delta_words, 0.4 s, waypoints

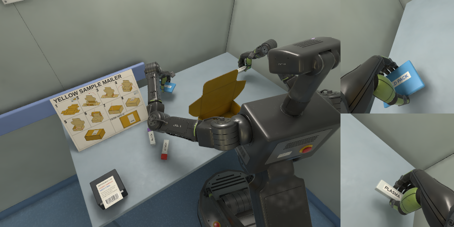R 428 799 1065, -2 100 1, -54 -2 84, 22, tips 15 27 124, 22 65 126, 4 65 126, -12 64 121, -27 60 110. L -68 817 943, 0 100 0, -36 0 -93, 74, tips 16 -2 125, 21 -91 126, 4 -91 125, -13 -91 122, -27 -88 109. Base. Camera 1687, -4 75 66, 100 5 0

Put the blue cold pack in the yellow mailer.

R right 39 up 18 near 43 ccw 16 close 15t502528490i499484495m500493498r500496499l501499500 L left 8 up 22 near 32 ccw 16 close 15t501471498i499516500m500509499r501505500l500499500 B500500500
